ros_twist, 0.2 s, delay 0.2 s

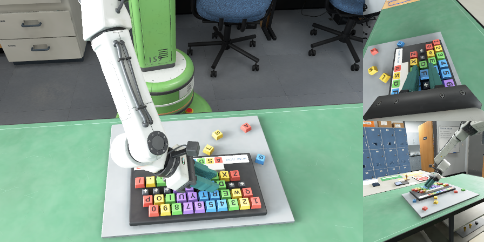R 888 -44 65, 14 77 -63, 98 -18 0, 27. Base. Camera 1290 -223 722, -67 18 -72, 26 97 0

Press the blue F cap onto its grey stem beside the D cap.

twist: {linear: {x: 0.000, y: 0.000, z: 0.005}, angular: {x: 0.00, y: 0.00, z: 0.00}}
gripper: {position: 0.010}
cmd_vel: {linear: {x: 0.000, y: 0.000}, angular: {z: 0.00}}
